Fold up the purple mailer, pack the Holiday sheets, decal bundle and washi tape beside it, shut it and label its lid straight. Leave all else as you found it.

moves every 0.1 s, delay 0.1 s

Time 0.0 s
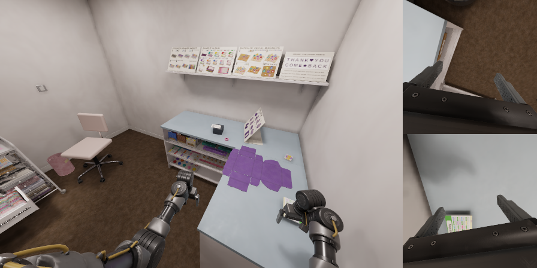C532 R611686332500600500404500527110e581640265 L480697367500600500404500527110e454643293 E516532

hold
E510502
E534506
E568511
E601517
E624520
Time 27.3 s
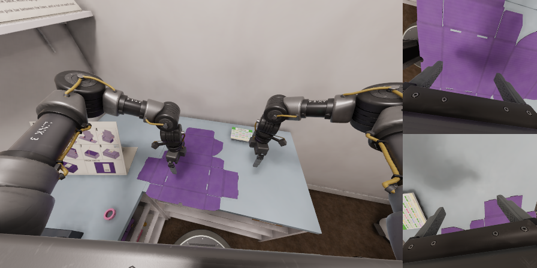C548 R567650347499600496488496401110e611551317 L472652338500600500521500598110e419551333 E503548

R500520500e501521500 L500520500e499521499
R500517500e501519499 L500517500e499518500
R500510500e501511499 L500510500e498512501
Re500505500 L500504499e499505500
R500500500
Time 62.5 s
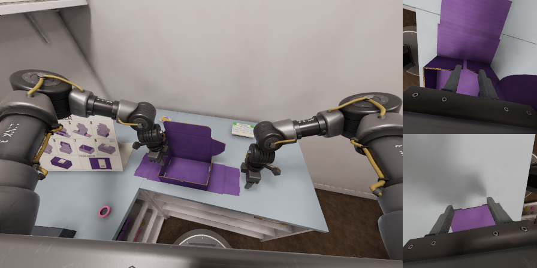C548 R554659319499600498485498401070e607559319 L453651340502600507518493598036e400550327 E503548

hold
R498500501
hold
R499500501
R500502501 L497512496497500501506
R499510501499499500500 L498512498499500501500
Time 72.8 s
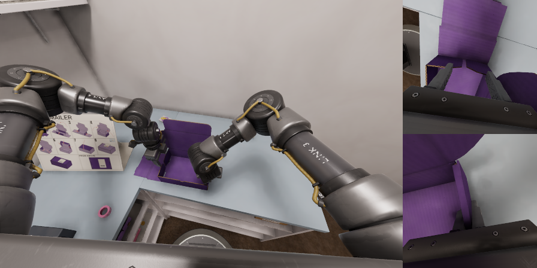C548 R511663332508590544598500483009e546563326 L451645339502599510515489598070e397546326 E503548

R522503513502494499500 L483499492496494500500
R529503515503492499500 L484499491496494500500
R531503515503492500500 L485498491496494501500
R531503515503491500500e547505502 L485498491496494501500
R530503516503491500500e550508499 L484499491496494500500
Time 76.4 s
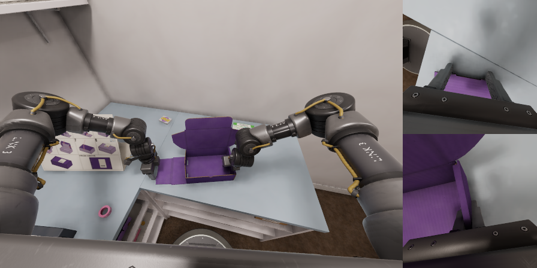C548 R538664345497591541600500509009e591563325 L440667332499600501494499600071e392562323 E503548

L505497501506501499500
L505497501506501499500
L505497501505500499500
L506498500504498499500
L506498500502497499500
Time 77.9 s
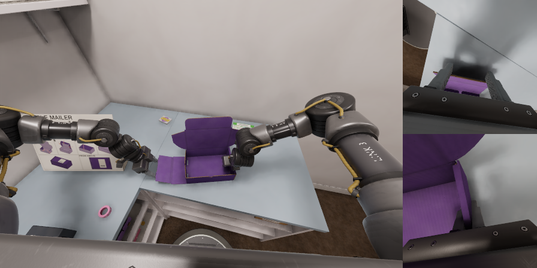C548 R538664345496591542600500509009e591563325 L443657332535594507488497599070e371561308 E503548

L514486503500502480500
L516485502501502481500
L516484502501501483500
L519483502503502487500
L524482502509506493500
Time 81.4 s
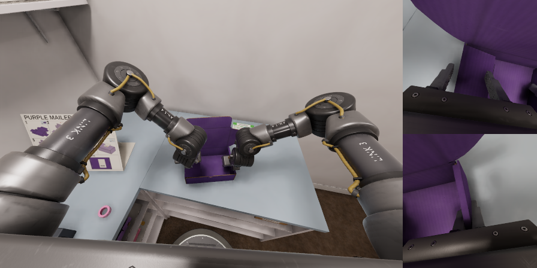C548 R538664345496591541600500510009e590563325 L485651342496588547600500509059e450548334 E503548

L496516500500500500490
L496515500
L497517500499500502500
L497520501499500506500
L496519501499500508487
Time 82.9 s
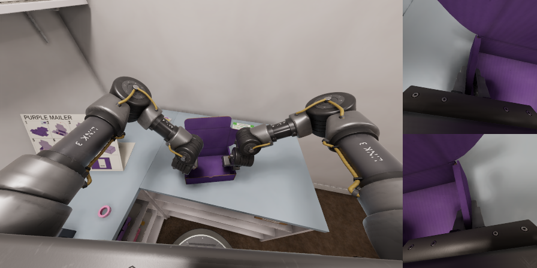C548 R538664345496591541599500511009e591563325 L481661341494588547600502509013e448557334 E503548

L499502502500500499493e492506500
L500502501500500500495e499502500
L500502501500500500495e500501500
hold
hold
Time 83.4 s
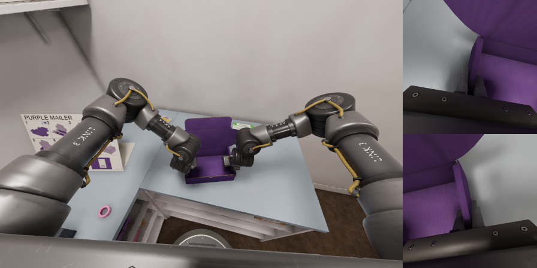C548 R538664345496591541600500510009e591563325 L480661342496588547600500509009e445559334 E503548

L500506501500500500508
L500510501
L500513501
L500515501500499500508
L500516502
L499517502e498520499
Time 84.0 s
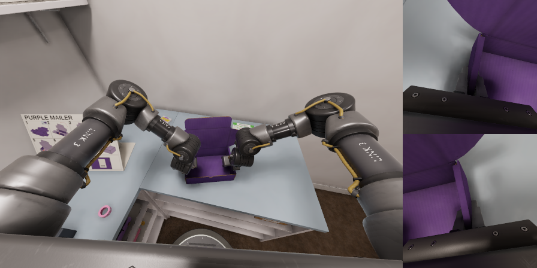C548 R538664345496591541600500510009e591564325 L481663341496589545600500509010e444560334 E503548

L499516503
L499515504
hold
hold
R499505503 L498514505
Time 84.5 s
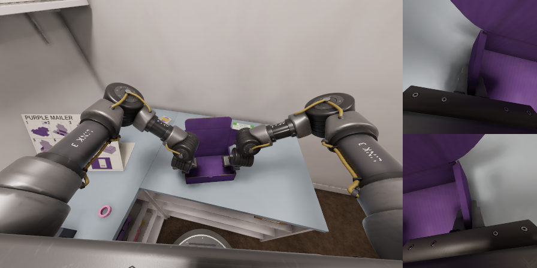C548 R538664345496591541600500510009e591564326 L481665341496591541600500509010e442562335 E503548

R498505504506499501500 L497514504 B500500497
R496505504 L496514504 B500500493
R495505504506498501500 L495514504507499500500 B500500489
R495506505 L495513504507498500500 B500500486
R494506506506497501500 L494513504 B500500483
R493506507506497501500 L493513504507497500500 B500500480
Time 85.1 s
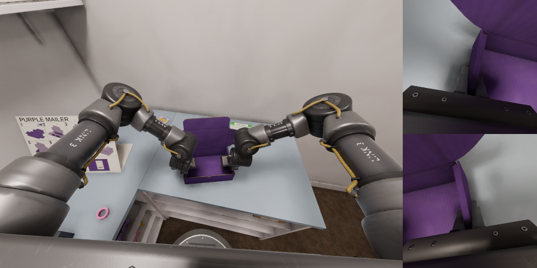C548 R536664346496591541599500511009e590564326 L479665341496591541599500510010e440562335 E503548

R491506508506496501500 L491513503507496501500 B500500478
R488506509506495501500 L488513502507495501500 B500500477
R485506510506494501500 L485513502507495501500 B500500476
R483506510506494501500 L484513501507495501500 B500500477
R483506510506494501500 L484513501507495501500 B500500477
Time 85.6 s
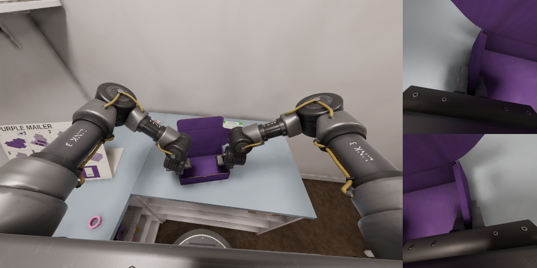C548 R529664347494591541599500516009e585565327 L472665339494591541599500515010e436562335 E503548

R483506509506494501500 L484513501507495501500 B500500477
R484506509506495501500 L484513501507495501500 B500500478
R484506509506495502500 L485513501507495501500 B500500480
R484506508506495502500 L485513501507495502500 B500500483
R485506508506495502500 L486513501506495502500 B500500486
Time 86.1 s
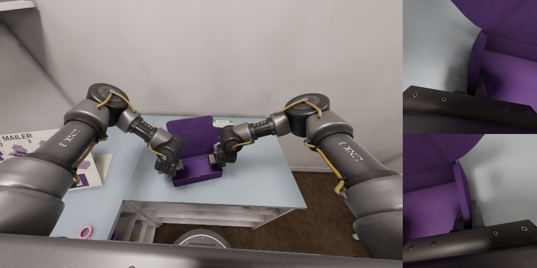C548 R519664349490591540597500524009e577566328 L463665337491591540597500523010e429562335 E503548

R485506508506495502500e491505500 L486514501506495502500 B500500489
R486505508506495502500 L487513501 B500500492
R486506507506495502500 L488513501507496502500
R487506506 L488513501507496502500
R487506505506497503500 L488513501e516513500
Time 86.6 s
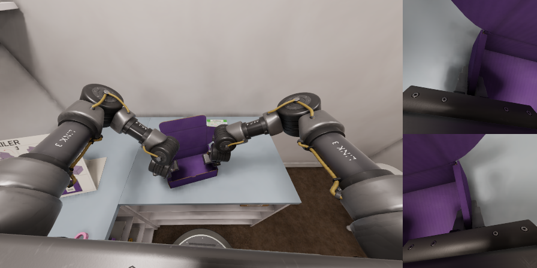C548 R512664350489591540596499529009e571565328 L457665335489591540596500528009e425563334 E503548

R488506503506498503500 L488513502
hold
hold
hold
R498501502500500500500 L497500502503500501531 B500500500
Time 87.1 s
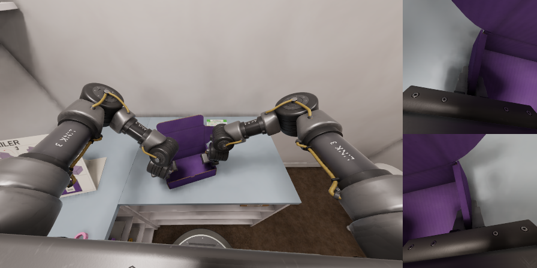C548 R510664351488591540595499531009e569565328 L455665334488591539595500531009e424562334 E503548

L498498502506500502500
R499501502 L499498504
L502496500
R502501500 L503476495e527473502
L500455491e532451502
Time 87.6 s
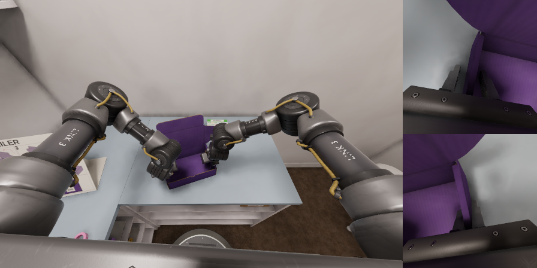C548 R510664350488591539595499532009e570565328 L456662333486590542595500531040e429561334 E503548

L485450493500502500500e496446498
L469462497496505500500e442465493
L452480505493507499500
L441494510491508498500
R497502501 L437501512490508497500
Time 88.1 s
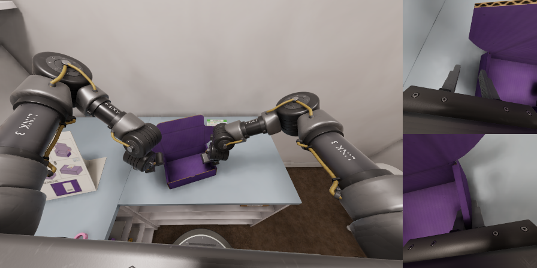C548 R511664350488592538595499531009e570565328 L442644332490592538597501524040e414542331 E503548

R498501501 L440500514491509497500e391518437
L447499525494511498500e417521440
L457500538498512498500e450513456
L472500554503513498500e476506476
L486499563507512498540e493504492
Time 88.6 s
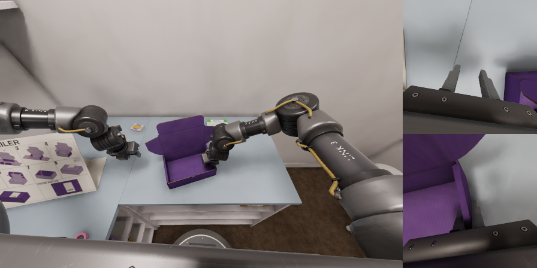C548 R511664350488591539595499532009e571565328 L415645345500596529600498507040e368548305 E503548

L493498567510512498540e502507503
R500501501501500500500 L494498568511512499540e507508508
R500501501 L494498568511511499540e511508512
L495498567511511499540e515508516
L494499567511511499531e518509518
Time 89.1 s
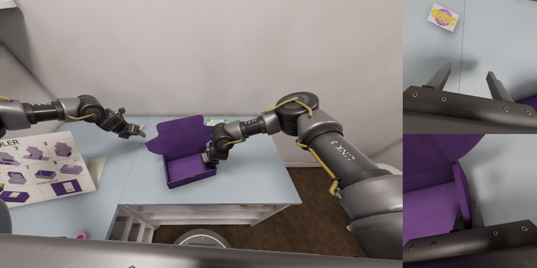C548 R511664350488592538595499532009e570565328 L410644379510590543599496486081e368552305 E503548

L493501566511511500500
L484508561509509500500
L475516552507506500500
L468523538
L468525527
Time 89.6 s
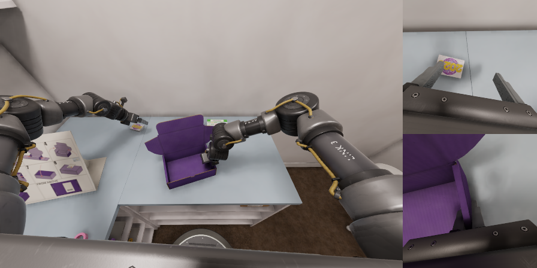C548 R510664350488592538595499532009e570565328 L400647409517583554596499471106e379559315 E503548

L480518515501500501500
L494508506
hold
hold
hold
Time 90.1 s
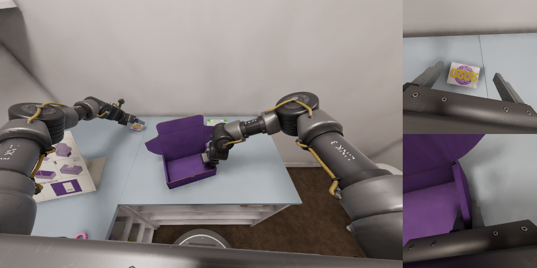C548 R510664350488592538595499532009e570565328 L393653414517582554596500471106e386568319 E503548

hold
L502501500
hold
L501501500
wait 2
L494514497
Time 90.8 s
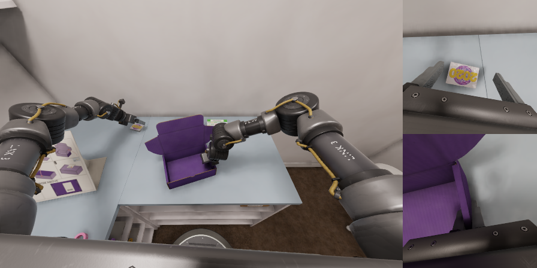C548 R510664350488592538595499532009e570565328 L393653414517582554596500471106e386568319 E503548

L489527495501501500500
L491531496
L497523499
L501512500
hold
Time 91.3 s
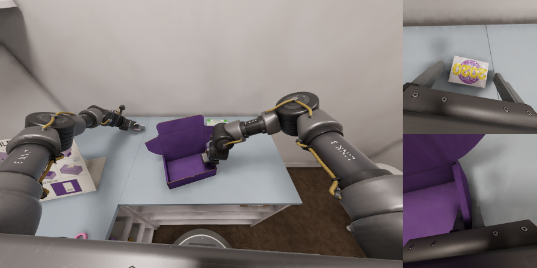C548 R511664350488592538595499532009e570565328 L390664412518582555595500470106e389576318 E503548

L500500500
L500500500500500500460
L500500500500500500460
L500500500500500500460
L500500500500500500460
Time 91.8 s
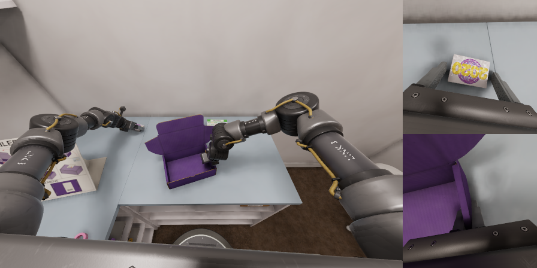C548 R510664350488592538595499532009e570565328 L390665412517582555595500470087e389577318 E503548

L500500500500500500460
L501500500500500500490
L501498500500500500490
L501488500500500500490
L502476501
L507469501
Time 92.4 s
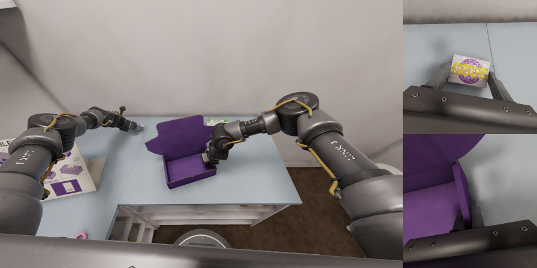C548 R510664350488592538595499532009e570565328 L390663412517582555595500470077e388576318 E503548

L511471502
L508482502
L504494501
L501500500
hold
